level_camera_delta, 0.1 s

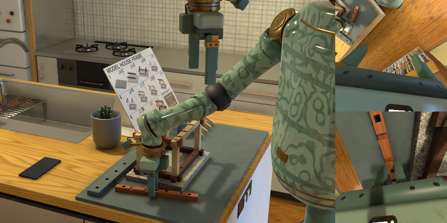R -38 703 1232, 0 100 -1, 23 0 97, 17. L 70 250 924, 0 100 0, 21 0 -98, 110. Base. Camera 732, 0 34 94, 100 -1 0

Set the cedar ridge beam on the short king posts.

R500497500500500500483 L500500500 B500500500
